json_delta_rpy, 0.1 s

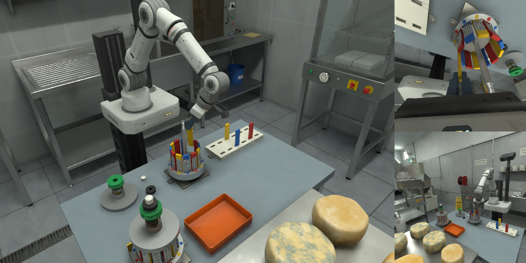R 524 -12 204, -45 -23 -86, 46 -89 -1, 7. Base. Camera 1273 -574 777, -66 52 -54, 64 77 -4

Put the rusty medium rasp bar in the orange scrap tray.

{"arm": {"position": {"x": 4.5, "y": 0.8, "z": 10.7}, "rotation": {"roll": 0.7, "pitch": -1.6, "yaw": -2.5}, "grip": 0.00}}
